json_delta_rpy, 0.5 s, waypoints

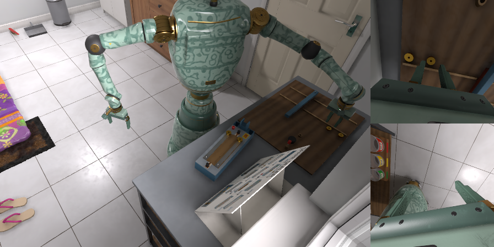R 103 -523 682, 0 0 -100, -56 -83 0, 110. L 501 557 865, 0 -1 -100, -89 -46 1, 35. Base. Camera 1175 -427 1798, -65 19 -73, 24 97 3

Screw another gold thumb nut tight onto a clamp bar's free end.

{"right": {"position": {"x": -0.2, "y": -0.3, "z": -0.2}}, "left": {"position": {"x": 2.6, "y": 3.0, "z": -40.5}, "rotation": {"roll": 0.6, "pitch": -0.2, "yaw": -0.4}}, "base": {"forward": -0.1, "left": 0.2, "turn_left": 0.0}}
